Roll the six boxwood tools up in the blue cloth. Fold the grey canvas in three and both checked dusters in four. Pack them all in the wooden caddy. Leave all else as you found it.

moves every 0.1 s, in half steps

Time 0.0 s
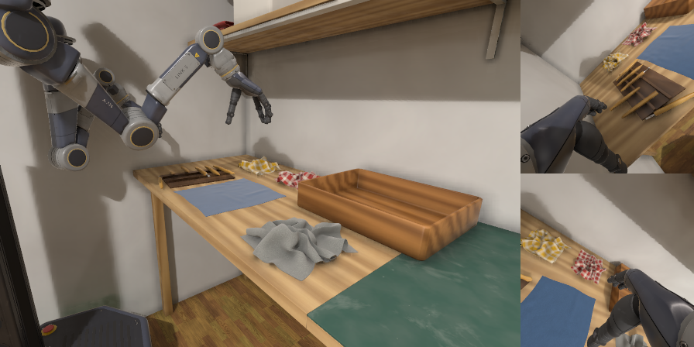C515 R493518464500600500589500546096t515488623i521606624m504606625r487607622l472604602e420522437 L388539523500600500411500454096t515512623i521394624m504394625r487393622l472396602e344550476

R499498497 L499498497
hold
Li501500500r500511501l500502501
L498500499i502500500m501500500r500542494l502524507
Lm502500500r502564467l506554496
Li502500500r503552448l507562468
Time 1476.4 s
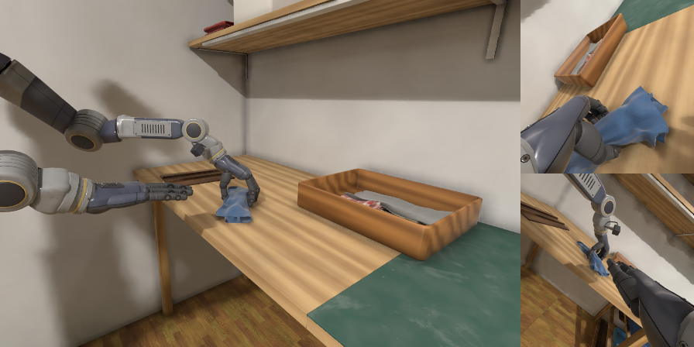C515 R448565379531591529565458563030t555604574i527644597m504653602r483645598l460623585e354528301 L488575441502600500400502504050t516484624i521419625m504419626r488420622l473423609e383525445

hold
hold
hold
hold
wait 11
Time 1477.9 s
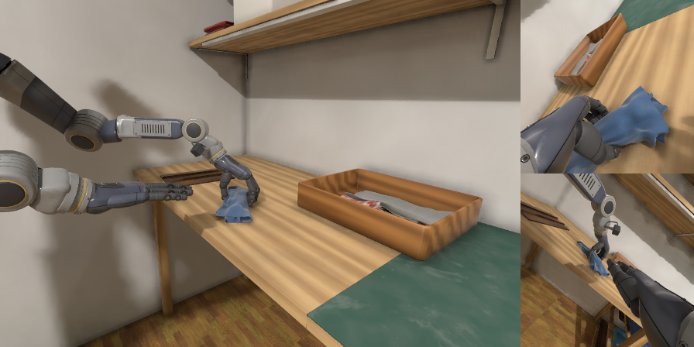C515 R448565379531591529565458563030t555604574i527644597m504653602r483645598l460623585e354528301 L488575441502600500400502504050t516484624i521419625m504419626r488420622l473423609e383525445

hold
hold
hold
hold
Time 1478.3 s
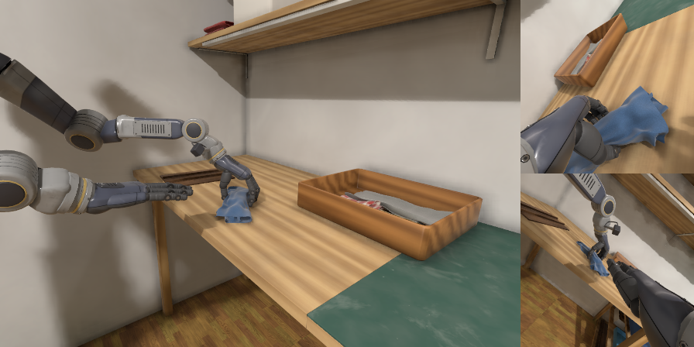C515 R448565379531591529565458563030t555604574i527644597m504653602r483645598l460623585e354528301 L488575441502600500400502504050t516484624i521419625m504419626r488420622l473423609e383525445

hold
hold
hold
hold
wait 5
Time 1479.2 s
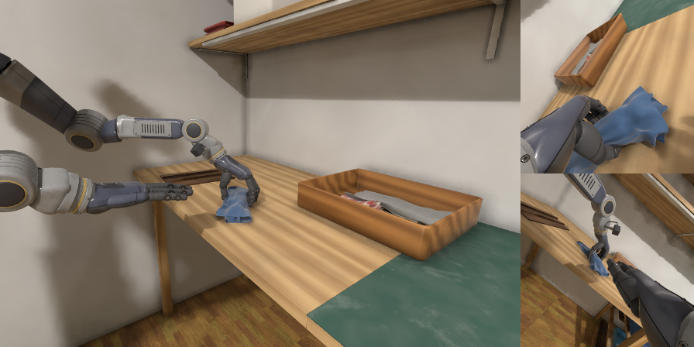C515 R448565379531591529565458563030t555604574i527644597m504653602r483645598l460623585e354528301 L488575440502600500400502504050t516484624i521419625m504419626r488420622l473423609e383525445

hold
hold
hold
hold
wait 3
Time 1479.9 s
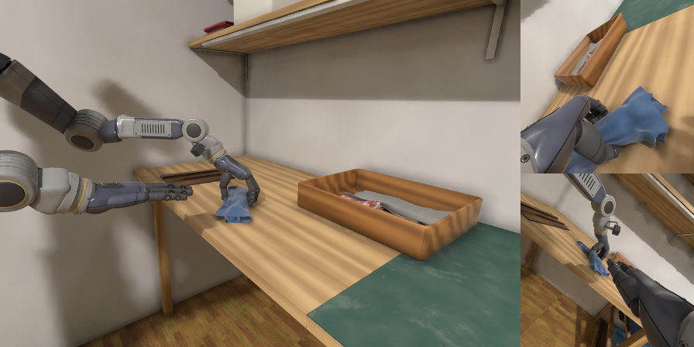C515 R448565379531591529565458563030t555604574i527644597m504653602r483645598l460623585e354528301 L488575440502600500400502504050t516484624i521419625m504419626r488420622l473423609e383525445

hold
hold
hold
hold
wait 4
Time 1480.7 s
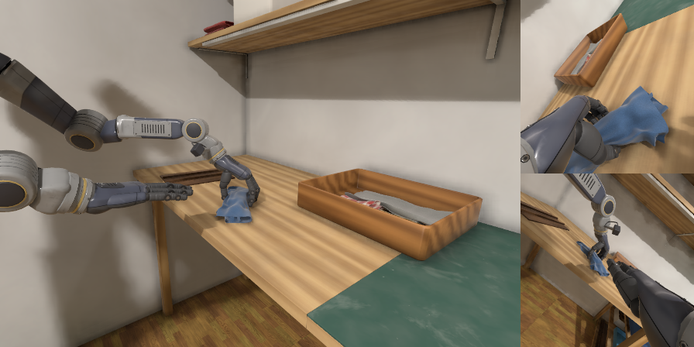C515 R448565379531591529565458563030t555604574i527644597m504653602r483645598l460623585e354528301 L488575441502600500400502504050t516484624i521419625m504419626r488420622l473423609e383525445

hold
hold
hold
hold
hold
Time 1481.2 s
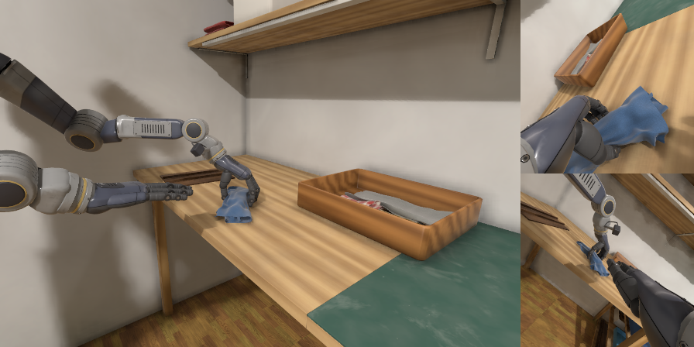C515 R448565379531591529565458563030t555604574i527644597m504653602r483645598l460623585e354528301 L488575441502600500400502504050t516484624i521419625m504419626r488420622l473423609e383525445

hold
hold
hold
hold
hold
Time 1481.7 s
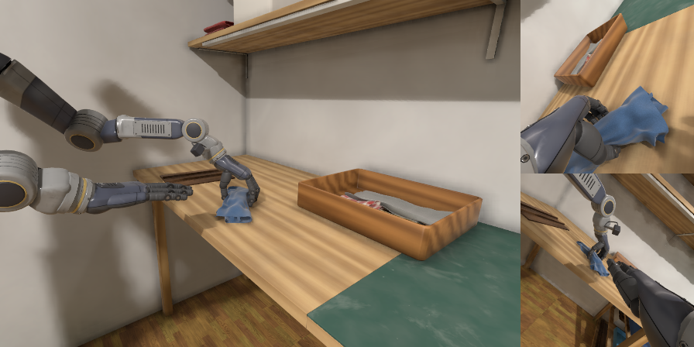C515 R448565379531591529565458563030t555604574i527644597m504653602r483645598l460623585e354528301 L488575441502600500400502504050t516484624i521419625m504419626r488420622l473423609e383525445

hold
hold
hold
hold
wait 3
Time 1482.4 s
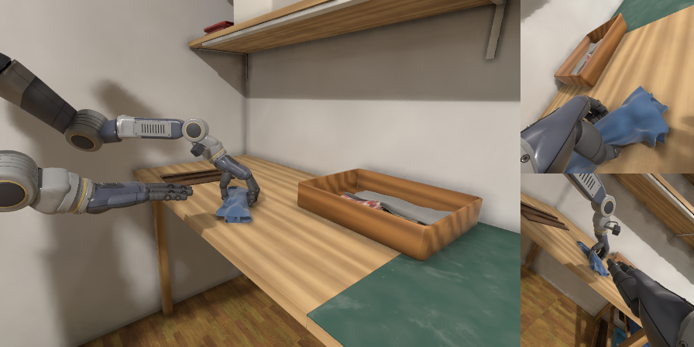C515 R448565379531591529565458563030t555604574i527644597m504653602r483645598l460623585e354528301 L488575440502600500400502504050t516484624i521419625m504419626r488420622l473423609e383525445

R498512499502502501500 L500500491500508500500t500487498
R498522499503502499500 L502500483500516500500t500488498i500507499
R498528499502502496500 L504498478500518500500i500507500
R498528499502502496500 L504498478500518500500t500489499m500503500
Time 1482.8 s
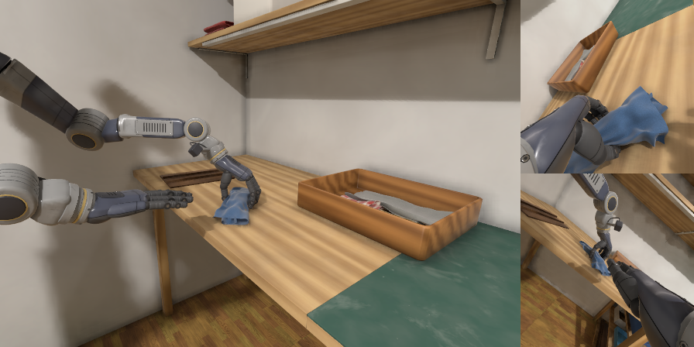C515 R447570379532590530565456562030t555604574i527644597m504653602r483645598l460623585e354528300 L489575437502600500401502515050t516484624i521419625m504419626r488420622l473423609e384524444

R496530500504502497500 L502500477500518500500i500506500m500503499
R497530501 L502500479500520500500t500490499
R496530503501502498500 L502500479500520500500
R496528503502504496500 L503500479500518500500
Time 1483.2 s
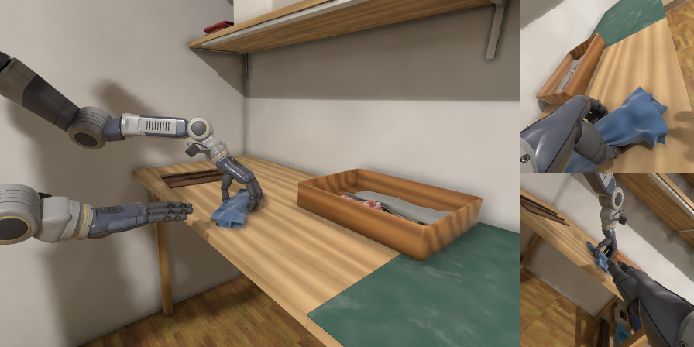C515 R447576380534589531565454560030t555604574i527644597m504653602r483645598l460623585e355528299 L489575433502600500404502529051t516485624i521420626m504419625r488420622l473423609e387523443

R496530503 L502498481500518500500
R496530503503502499500 L501498480500518500500
R496528503503502499500 L502500479500518500500
R495528502501502498500 L502500479500518500500
